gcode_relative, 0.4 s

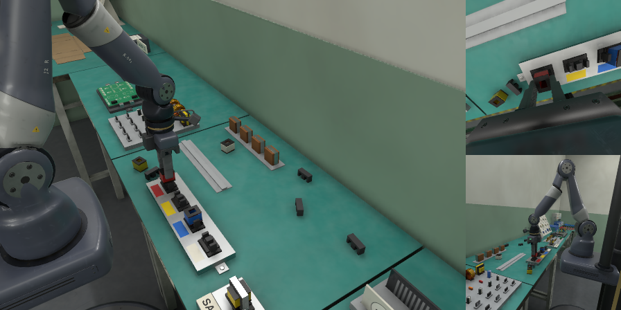R 354 97 68, -7 -5 -100, 0 -100 5, 28. Base. Camera 170 -627 618, 38 72 -58, 87 -49 -5

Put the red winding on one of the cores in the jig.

G91 G1 X-1.0 Y-1.6 Z-12.4 A1.9 B-2.1 C0.0 S0.0
